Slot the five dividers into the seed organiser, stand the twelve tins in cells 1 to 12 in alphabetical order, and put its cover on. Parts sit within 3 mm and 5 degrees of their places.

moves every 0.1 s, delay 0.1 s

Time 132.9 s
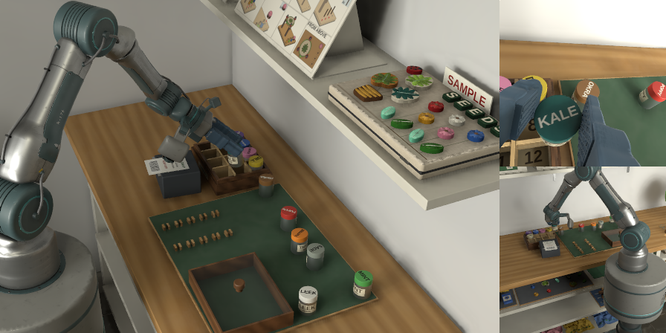C534 R496765670577563495498494400041e414652615

R487499546503518502500
R488500541504517504500
R490501532505514506500
R493501524505511506500
R495502517504506504500
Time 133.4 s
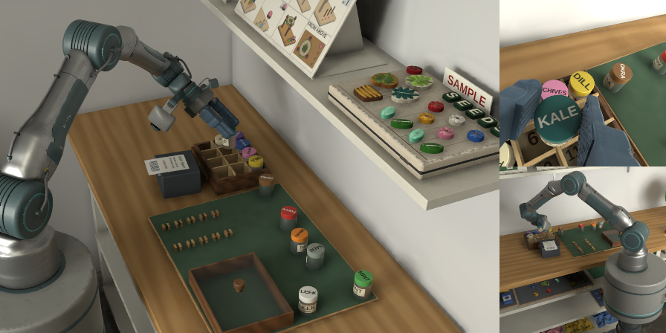C534 R490766692568569475468497405041e413670632

R497503513
R498502506
hold
hold
R500498499
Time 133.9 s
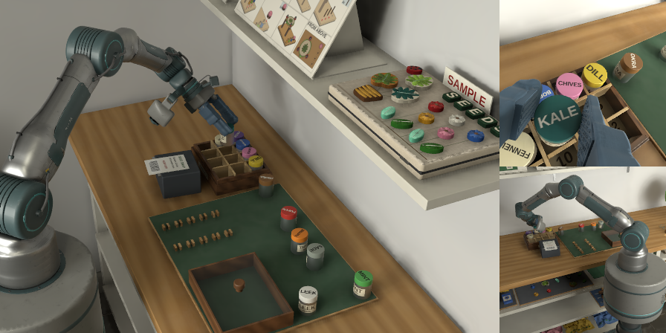C534 R489768697566571474465499406041e413675636

R500500499
R500506499
R501512499
R501516499
R500517499
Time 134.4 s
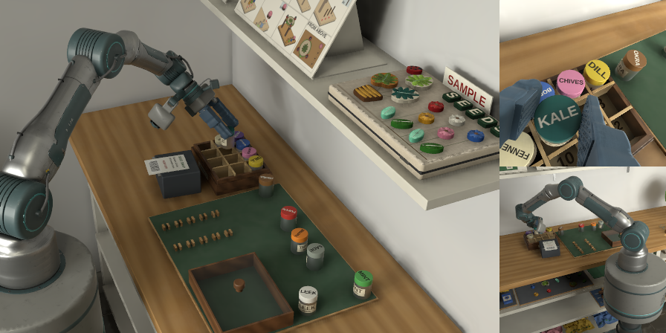C534 R489771697566571474465499406041e414677636

R499519499
R499520499
R499520499
R500517500
R500510499
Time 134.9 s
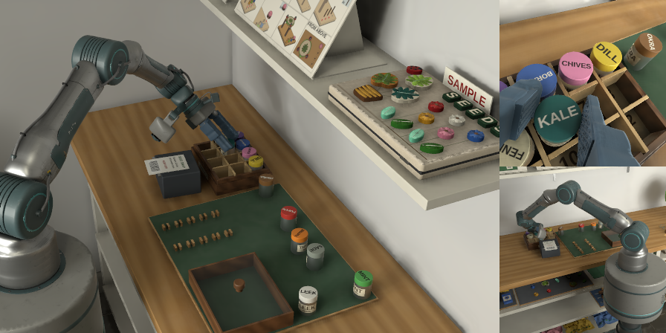C534 R489782697566571474465498406041e415682639

hold
hold
R500499499
R500499499500500500510
R500499499500500500504
hold
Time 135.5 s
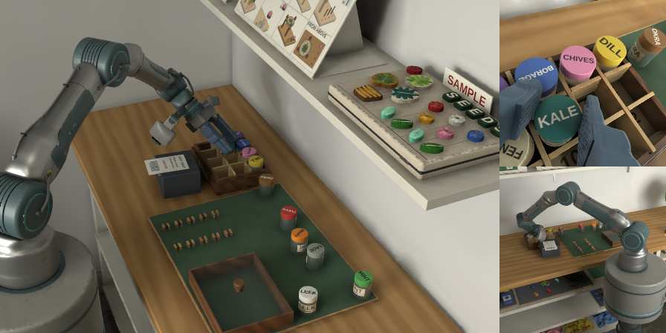C534 R489784697566571475465499406041e415684640

hold
hold
hold
R500498498
R500493497
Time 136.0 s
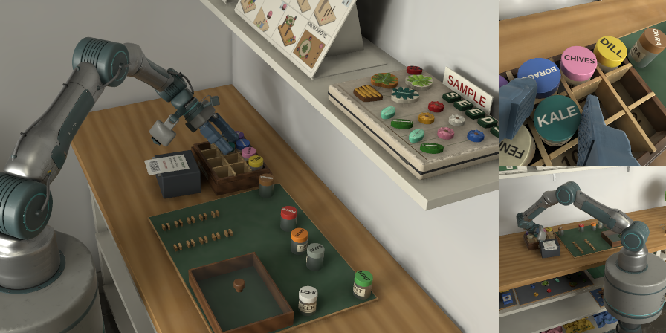C534 R489784697566571475465499406045e415684640

R500485497
R500472494
R502465487500501500500
R508472471
R514487455500501500500
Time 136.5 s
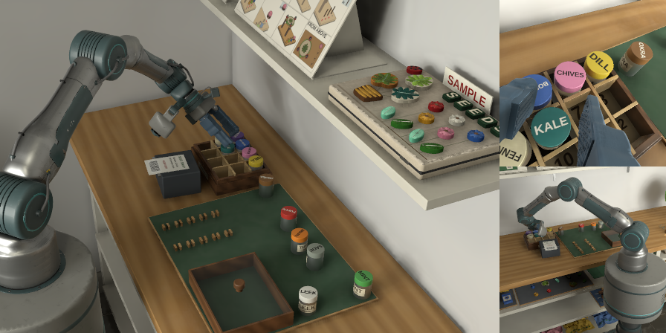C534 R490774694566571475465499406045e414677636

R517496446500502500500
R517498444
R516499445
R516499445500502500500
R516499444
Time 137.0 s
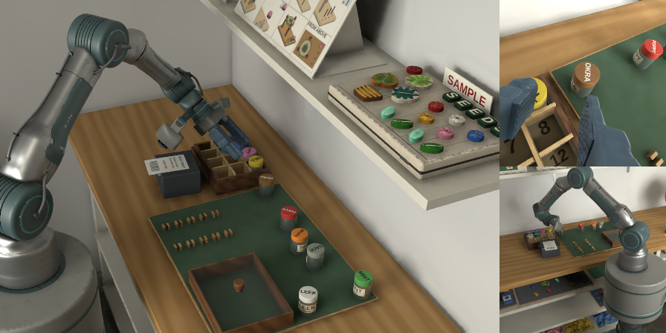C534 R498771668566571474463499407045e419662623

R516499444500502500500
R516498444
R516498445500502500500
R516499445
R516499445500502500500
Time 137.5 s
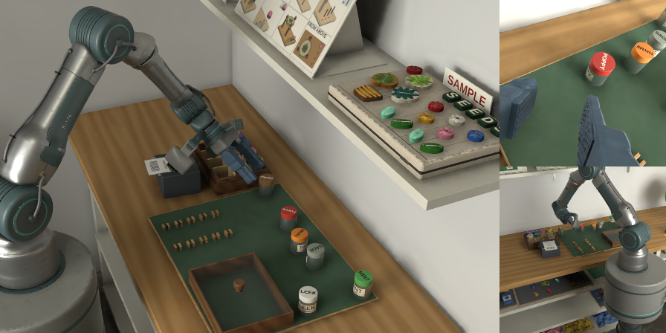C534 R507771639565571473461500408045e424653608

R516498445
R516498445
R516499444500502499500
R515499444
R515498445499502500500
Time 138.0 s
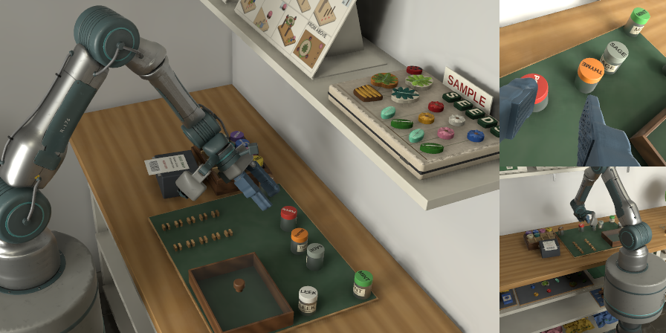C534 R517771610564571472459501409045e430648594

R515498445499502500500
R516498445
R515498445500502500500
R515498445
R516498445500502499500
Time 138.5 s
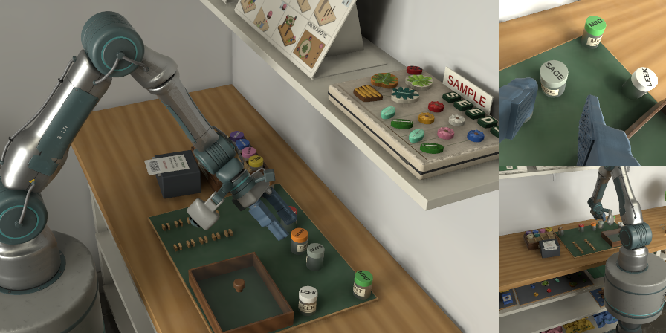C534 R526771582563571470457501410045e435646579

R516499445
R515499445
R514499449500502500500
R512499454
R509500467
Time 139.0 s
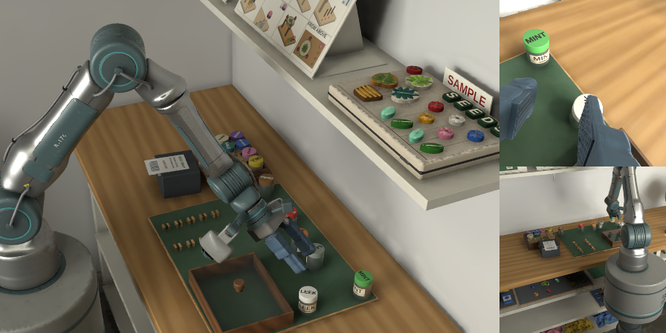C534 R535771553563572469455501411045e440646565

R505500479499501499500
R501500491
R499499498
hold
hold
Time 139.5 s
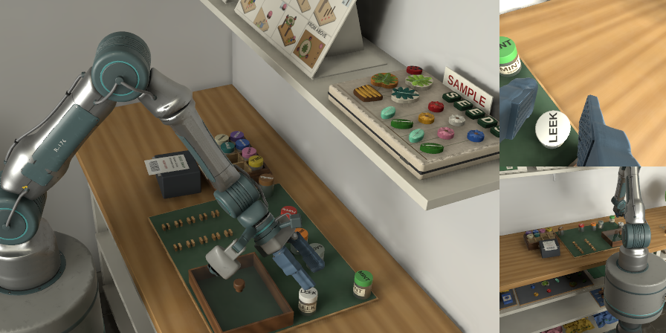C534 R538772543563571468454501411045e442647560

R500510500
R501521500
R500525500
R499522500
R498517501
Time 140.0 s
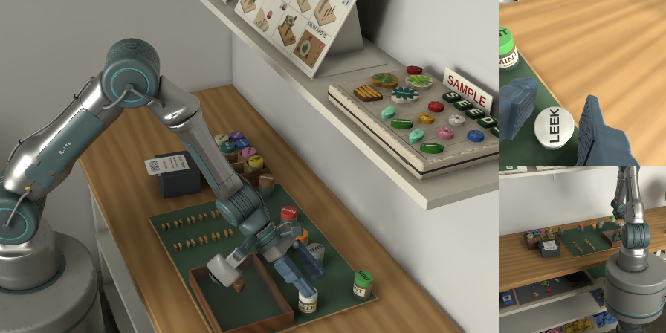C534 R538779543563571468453501412045e447652560

R499513502
R499506501
R499501500
hold
R499498500500500500492
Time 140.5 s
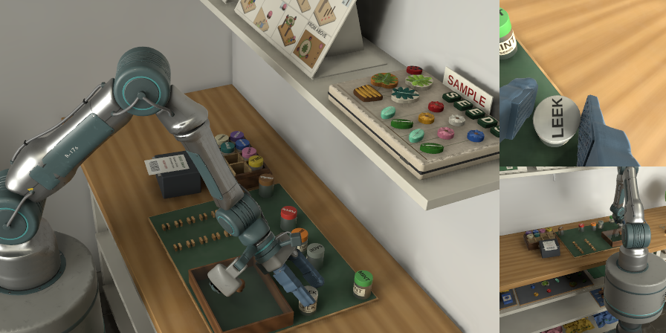C534 R538785544563571468453501412045e451656561

hold
hold
R499499499
R499499499501500500495
hold
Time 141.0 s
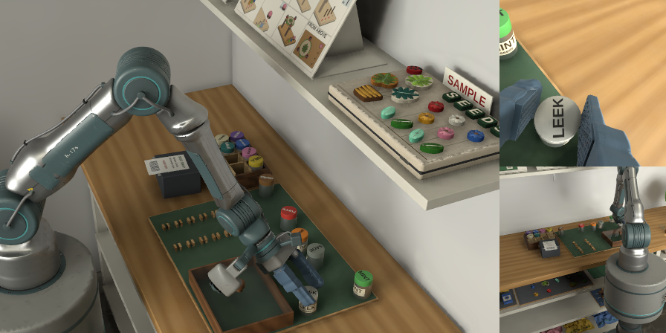C534 R538785544563571468453501412041e451656561

R498499500500500500500
hold
hold
R499499499
hold
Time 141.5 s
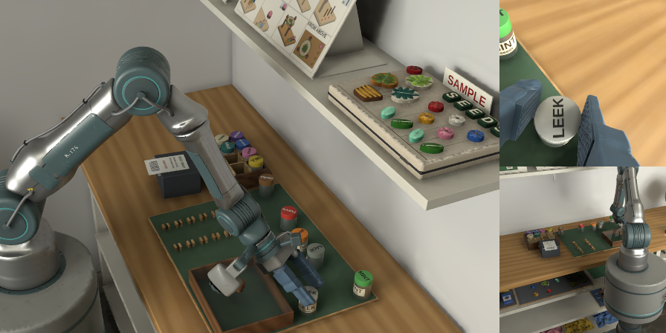C534 R538785544563571468453501412041e451656561

R499495499
R499489499
R499478500
R498466500
R496460505
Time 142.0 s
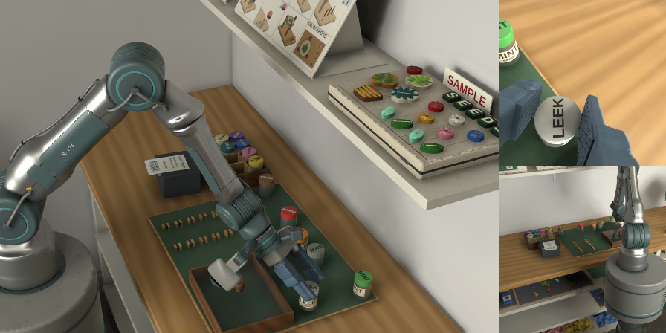C534 R539780544562571468453501411041e448653560

R493461513
R490471527
R487485542500499500500
R484496551499498500500
R483499554
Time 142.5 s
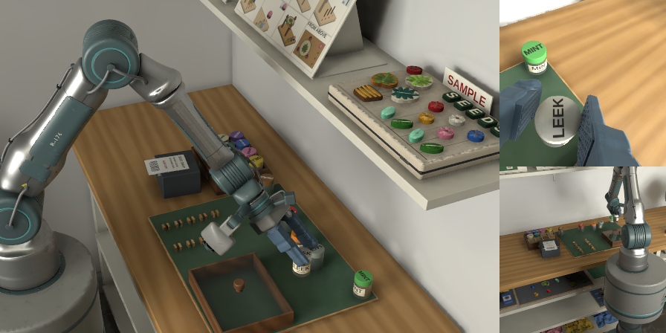C534 R534766558563571468454501411041e437644565

R482499553500498500500
R482499553
R482499553501498500500
R483499553
R483499553500498500500
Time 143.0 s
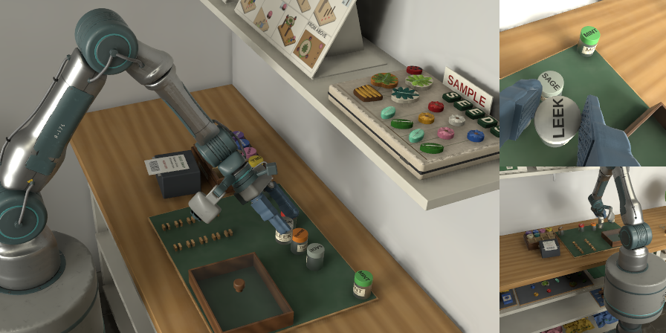C534 R525766586564571469457500410041e432644579

R483499553500498500500
R482498553
R482498553500498500500
R483498554
R483499553501498500500
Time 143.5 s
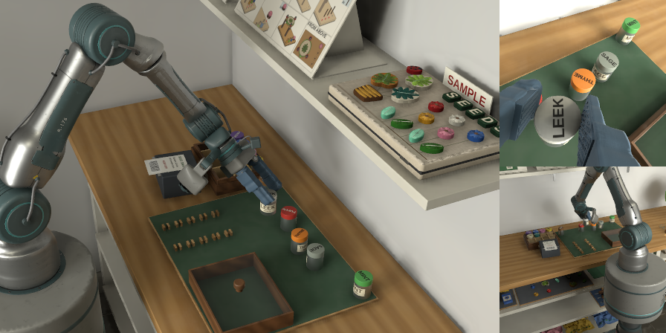C534 R516766614564571470459499409041e427646593

R483499553501498500500
R482499553
R482498553500498500500
R482498553
R483498553500498500500
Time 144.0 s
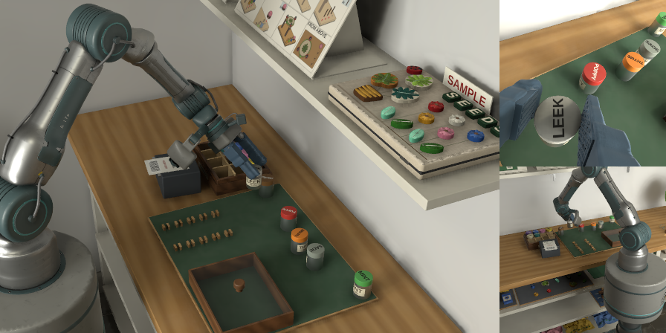C534 R507766643565571472461499408041e423651607

R483499553
R483499553500498500500
R482498553
R483498550501498500500
R485500546501498500500
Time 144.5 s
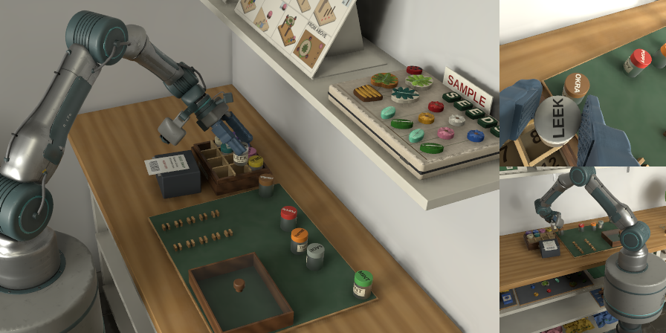C534 R498766671565571473463498407041e418660621

R488502537
R492504524
R496503511500499499500
R499501503
hold
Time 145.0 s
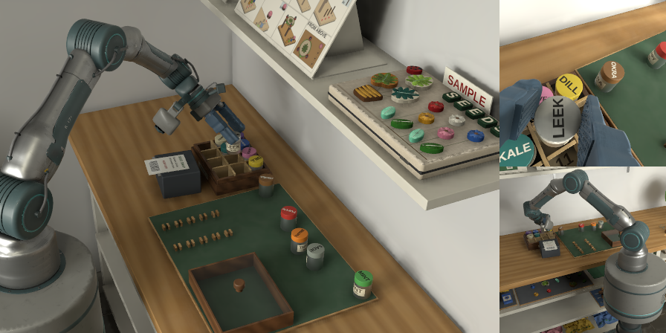C534 R494768685566570474465498406041e416669630

hold
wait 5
R500505498
R500512499
R500517499
R499517500
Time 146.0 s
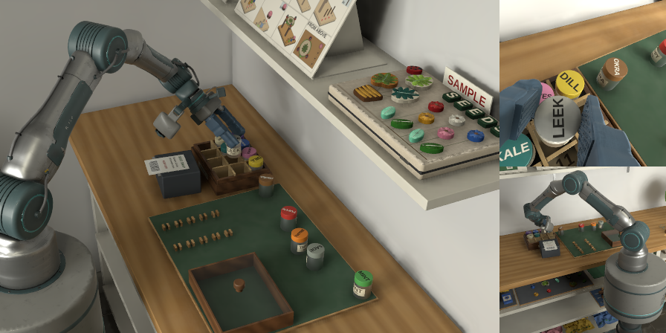C534 R494771685566570474465498406041e416670631

R499519499
R499520499
R500519499
R500517499
R500509499
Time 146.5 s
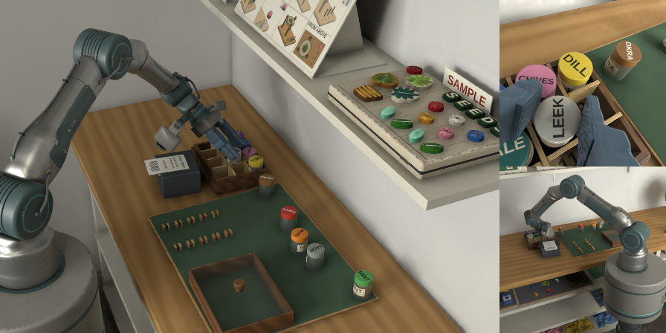C534 R494782685566570474465498406041e418676634

R499503499
R499500499500500501500
hold
R500499498500500500510
R500499498500500500504
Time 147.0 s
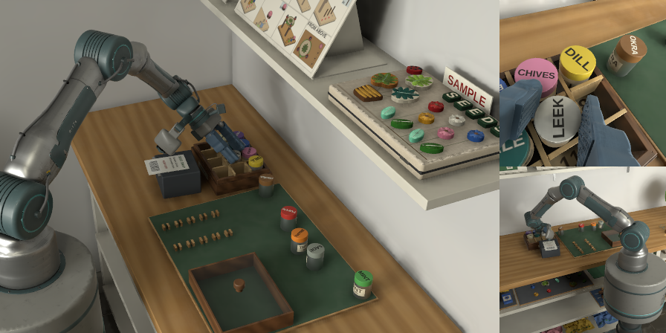C534 R494784685566571475465499406041e418677635

hold
R500499499
R501498499
R500493499
R500485497
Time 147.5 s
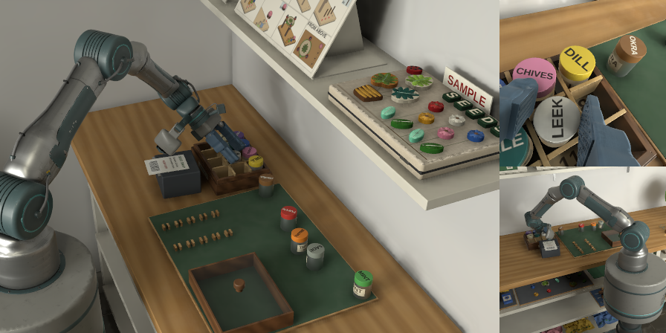C534 R494783685566571475465499406045e418677635

R502473493
R506465487500501500500
R515473473
R524488458
R529497450
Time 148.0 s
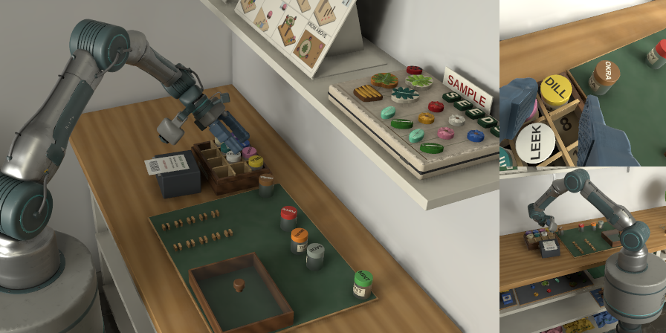C534 R498772677566571474465499406045e418668628

R530498450500501500500
R529498450
R528499450
R528498449500501499500
R528498449
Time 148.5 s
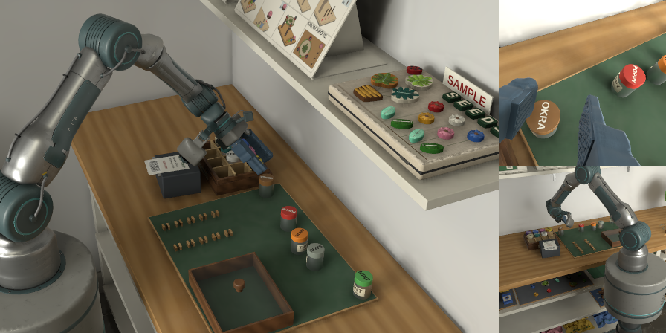C534 R514772651565571474464499407045e427660615

R528498450500501500500
R528499450500501500500
R528498450
R528498450
R528498451500501500500
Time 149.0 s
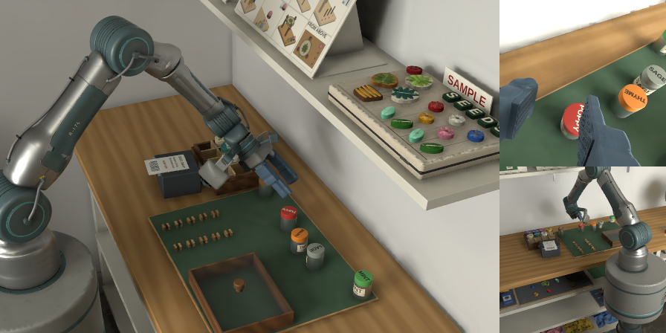C534 R530771625565571474463500407045e435656602

R528498451
R528498450500501499500
R528498450500501499500
R528498450
R528498450
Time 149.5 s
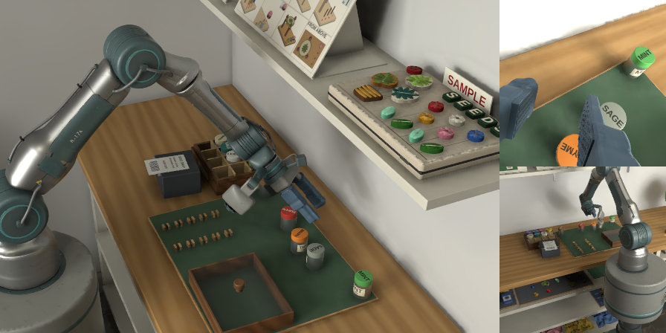C534 R546771599565571473462500408045e443656588

R528498450500501499500
R527498450
R527498451500501500500
R527498451500501500500
R526498454
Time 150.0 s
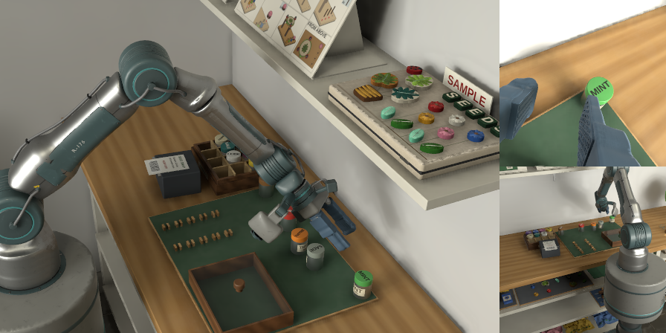C534 R562771573564572473461501408045e451658575

R523499458500501499500
R516500470
R509501482
R503499492
hold
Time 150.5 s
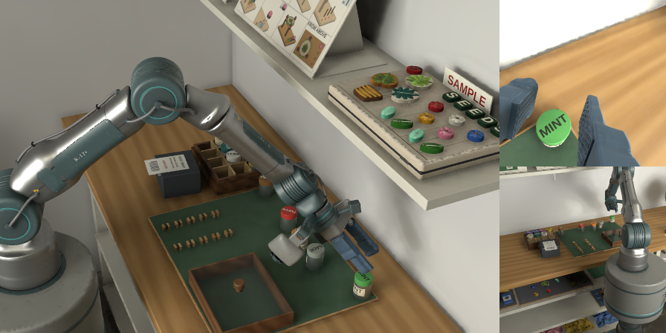C534 R571772557565571473460501408045e457663565

hold
R499499500
R499501500
R499509501
R499519502
R500524501
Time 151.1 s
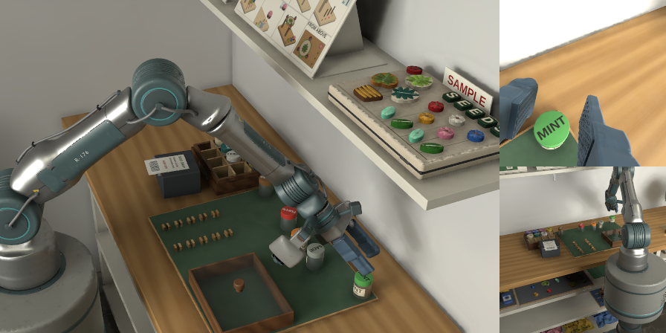C534 R572774557565571472460501408045e458664565

R500522500
R499517500
R498513501
R499506501
R499501501
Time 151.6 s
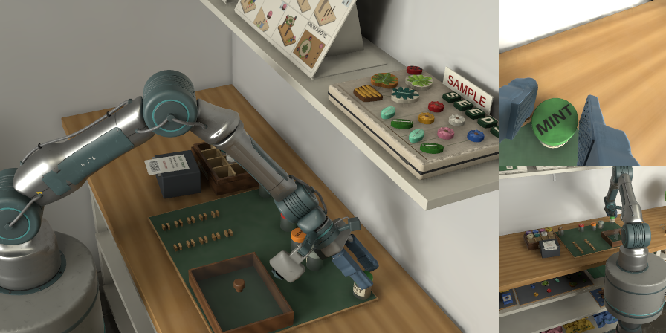C534 R572785557565571472460501409045e463671566

hold
R498498500500500500492
hold
hold
hold
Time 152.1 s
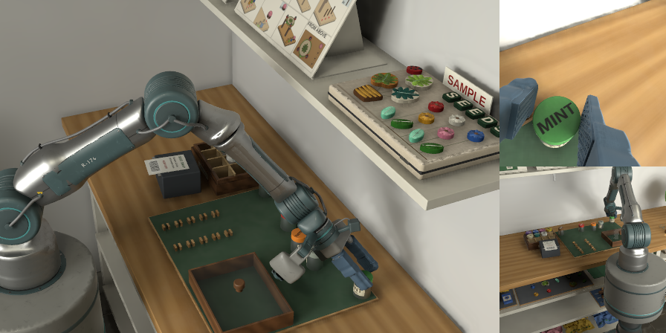C534 R572786558565571472460501409042e463671566

hold
R498499499500500500495
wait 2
R498492499
R498484499
R498471500
